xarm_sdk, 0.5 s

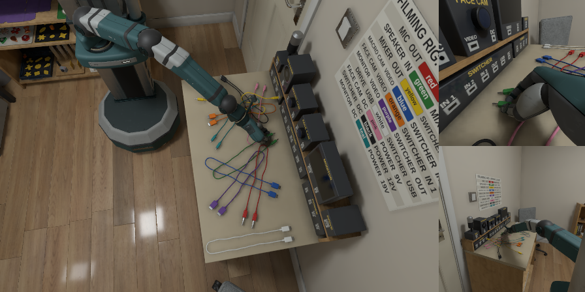R 589 676 13, -7 71 -70, 99 10 0, 0, tips 16 36 124, 17 56 125, 6 44 69. Base. Camera 998 357 996, -37 10 -92, 17 99 4
arm.set_servo_cartesian([589.1, 675.9, 12.8, -179.8, -45.9, 95.7])
arm.set_gripper_position(0)
arm.move_thumb(16.4, 36.4, 124.1)
arm.move_index(16.5, 56.3, 125.5)
arm.move_middle(6.1, 43.8, 68.7)
base.move(0.0, 0.0, 0.0)

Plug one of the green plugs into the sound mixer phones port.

arm.set_servo_cartesian([590.3, 670.0, 57.3, -179.9, -45.9, 95.7])
arm.set_gripper_position(4)
arm.move_thumb(16.3, 47.5, 121.1)
arm.move_index(18.0, 45.2, 121.4)
arm.move_middle(6.1, 43.9, 63.8)
